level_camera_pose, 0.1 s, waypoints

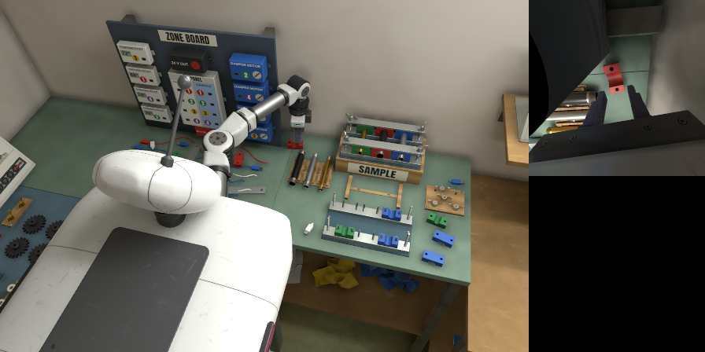R 39 1125 1131, 0 100 0, 13 0 99, 37. Base. Camera 2034, -6 76 64, 100 8 0
R510781533500600500513500599037 B500500500

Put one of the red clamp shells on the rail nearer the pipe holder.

R510783533
